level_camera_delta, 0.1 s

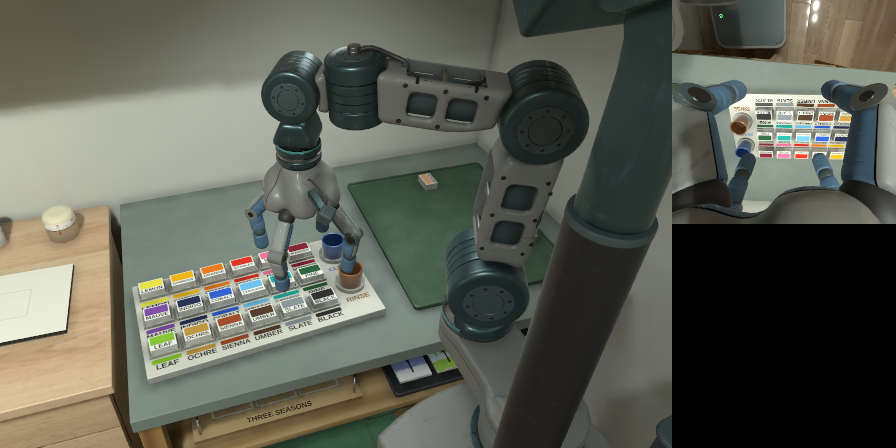R -48 558 649, 0 100 0, -93 0 38, 120, tips 0 -69 157, 69 0 158, 0 69 158, -69 0 157. Base. Camera 774, 0 62 79, 100 0 0

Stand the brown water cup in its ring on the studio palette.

R492496487500491500500t500500500i500500500m500500500r499500501 B500500500
